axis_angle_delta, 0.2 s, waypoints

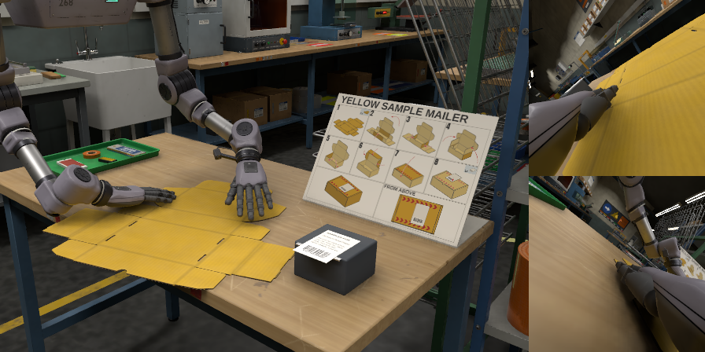R 180 23 754, 6 35 -94, 13 93 35, 30, tips 55 104 75, 30 143 97, 5 154 101, -20 144 98, -44 122 85. L 415 172 789, 15 -14 -98, -71 67 -21, 28, tips 56 -104 74, 30 -143 97, 5 -151 105, -20 -145 97, -44 -122 86. Base. Camera 1286 -744 1342, -62 71 -33, 75 66 0

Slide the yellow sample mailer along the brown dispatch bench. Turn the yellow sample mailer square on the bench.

right position: -0.1 -0.3 -0.4; rotation: -0.95 0.30 -0.10 2.7; gripper: 1.4; thumb: 0.1 0.0 0.0; index: -0.1 -0.6 0.6; middle: 0.0 -1.2 1.2; ring: 0.1 -0.5 0.6
left position: 1.9 3.1 -1.2; rotation: 0.01 -0.19 0.98 0.8; gripper: 2.9; thumb: 0.0 0.0 0.0; index: 0.0 0.0 0.0; middle: 0.0 -0.2 -0.4; ring: 0.0 0.1 0.1; little: 0.0 0.0 0.0
base: 0.0 0.0 0.0
